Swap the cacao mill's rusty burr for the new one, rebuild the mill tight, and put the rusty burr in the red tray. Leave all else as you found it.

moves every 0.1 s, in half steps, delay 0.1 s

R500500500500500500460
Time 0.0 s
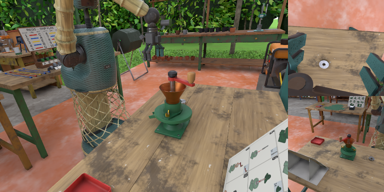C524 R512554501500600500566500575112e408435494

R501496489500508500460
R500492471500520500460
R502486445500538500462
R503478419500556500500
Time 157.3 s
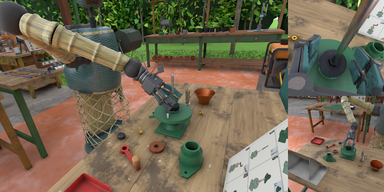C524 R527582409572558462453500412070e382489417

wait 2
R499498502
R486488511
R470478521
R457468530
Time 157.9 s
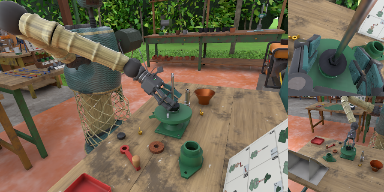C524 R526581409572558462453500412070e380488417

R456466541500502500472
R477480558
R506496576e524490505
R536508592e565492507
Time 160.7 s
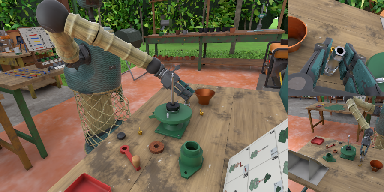C524 R550589440571558459450500414021e416490425

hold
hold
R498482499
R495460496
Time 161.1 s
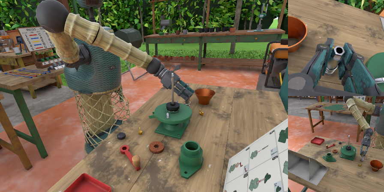C524 R550589440570558459450500414021e416490425

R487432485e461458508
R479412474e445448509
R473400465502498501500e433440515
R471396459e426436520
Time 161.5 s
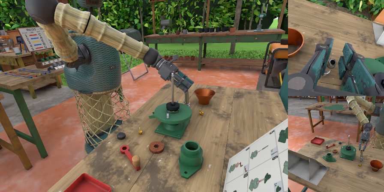C524 R547573435571557459450500413023e408482426

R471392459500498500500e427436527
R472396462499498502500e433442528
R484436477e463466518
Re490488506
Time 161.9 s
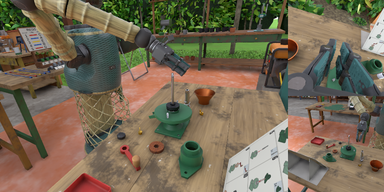C524 R540550427571558461452500413012e391467432

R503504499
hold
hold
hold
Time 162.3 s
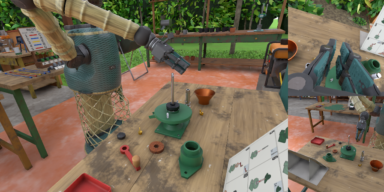C524 R540550426571558460451500413012e391467432

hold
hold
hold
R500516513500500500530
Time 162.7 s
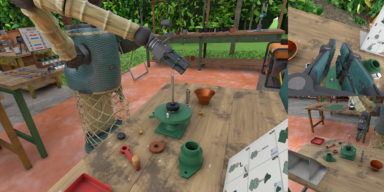C524 R540550426571558460451500413012e391467432

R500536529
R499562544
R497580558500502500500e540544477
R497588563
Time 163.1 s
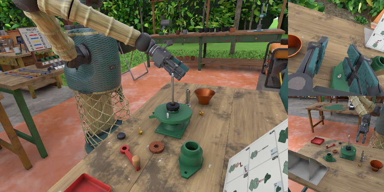C524 R540560434571558460451500413042e395470430

R498582559499502497500
R499562548
R501540531
R499520515
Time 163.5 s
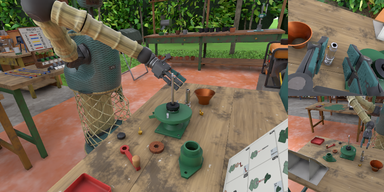C524 R539576445571557459450500414042e405479427

hold
hold
hold
R508508493500498500500e502514492
R517518488500496500500
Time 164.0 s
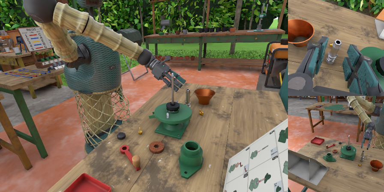C524 R539578446571557459450500414042e407480426

R526528483500494500500
R530530483500494500500
R530530483
R527528484
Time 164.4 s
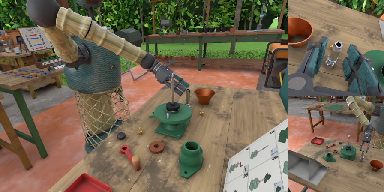C524 R545583443572557461453500412042e410485425

R524524487
R518518491
R508510497
hold
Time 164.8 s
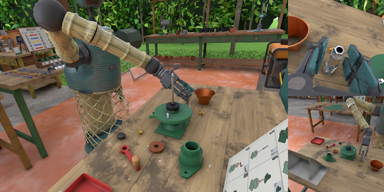C524 R550589440572558462453500412042e415490424

R500496500
R500498500500500500470e495506496
hold
R500500500
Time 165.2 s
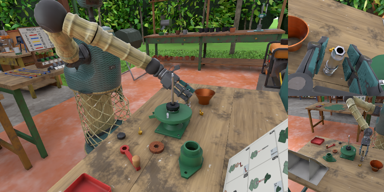C524 R550589440572557462453500412039e415490424

hold
hold
hold
R500480500
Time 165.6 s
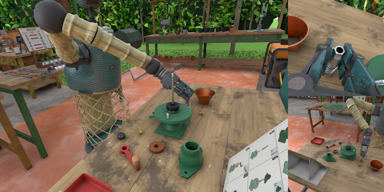C524 R550589440572557462453500412021e415490424

R497458496
R487432485
R477414474e445446513
R472398466e432440516
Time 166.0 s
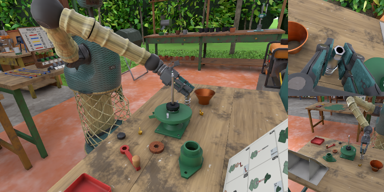C524 R549581438572557462453500412021e411484426

R468392460e429434524
R468388460e428432530
R468386460e431436533
R469388458e435438538
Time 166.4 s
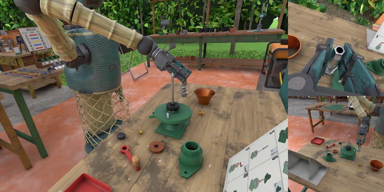C524 R542558430573557462453501411021e395470430

R469388458e439442540
R467388458498500499500e440450538
R465396457e442460532
R466416455e446476521
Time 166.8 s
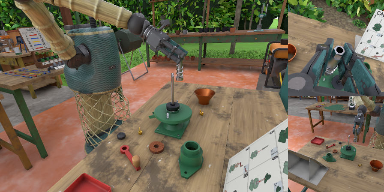C524 R535534420573557462454500411021e381458438

R468440456e454494507
R473474463
R480504473
R491522487
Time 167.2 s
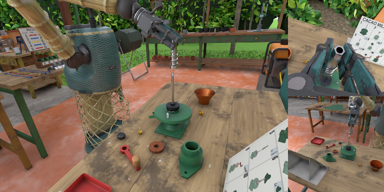C524 R527521410573557462454500411021e370456440

R497528496
R499518502
hold
R499498502
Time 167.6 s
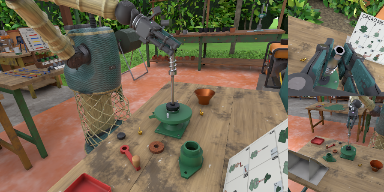C524 R527526409573557462454500411021e370457439

hold
hold
hold
R497500501
R499504502
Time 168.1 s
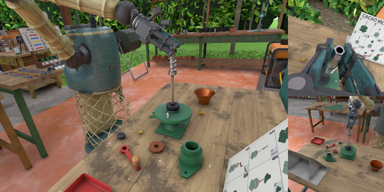C524 R527526409573557462453500412021e370457439

R499508502
R499508502
R499508502
R499508502
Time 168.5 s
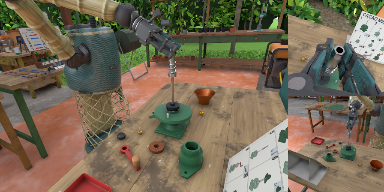C524 R527528409573557462453500411021e370458438

R500508500
R500508500
R501506503e502508492
R502504501
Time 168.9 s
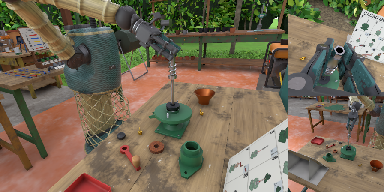C524 R527530409573557462453500412021e371458438

R503504499
R500502504
R497502507
R497500501
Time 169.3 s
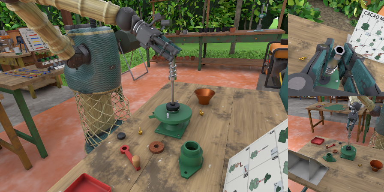C524 R527531409573557462453500412021e371459437

R497498496
R502498501
R505500504
R500500504
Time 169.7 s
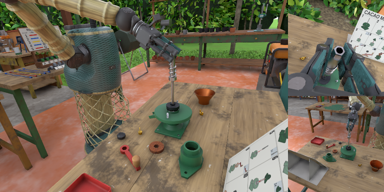C524 R527532409573557462453500411021e371460437

R495498502
R496498500
R500502500
R502504501
